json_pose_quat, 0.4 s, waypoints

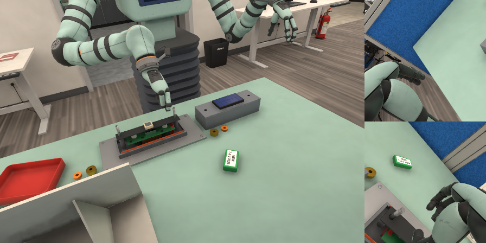R 502 -171 961, 0 0 -100, 100 0 0, 22, tips 13 15 90, 13 64 91, 5 37 62. L 414 329 1054, 0 0 -100, -100 0 0, 81, tips 13 10 103, 18 -89 104, 3 -90 105. Base. Camera 1010 -301 1293, -75 27 -60, 40 91 -9
{"right": {"position": [0.502, -0.171, 0.961], "rotation": [0.002, -0.707, -0.707, 0.000], "gripper": 0.022, "thumb": [0.013, 0.015, 0.090], "index": [0.013, 0.064, 0.091], "middle": [0.005, 0.037, 0.062]}, "left": {"position": [0.414, 0.329, 1.054], "rotation": [0.001, 0.707, -0.707, 0.000], "gripper": 0.081, "thumb": [0.013, 0.010, 0.103], "index": [0.018, -0.089, 0.104], "middle": [0.003, -0.090, 0.105]}, "base": [0.000, 0.000, 0.000]}

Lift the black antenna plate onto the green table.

{"right": {"position": [0.503, -0.232, 0.930], "rotation": [0.002, -0.707, -0.707, 0.002], "gripper": 0.023, "thumb": [0.014, 0.015, 0.090], "index": [0.014, 0.064, 0.091], "middle": [0.005, 0.037, 0.063]}, "left": {"position": [0.413, 0.328, 1.054]}}
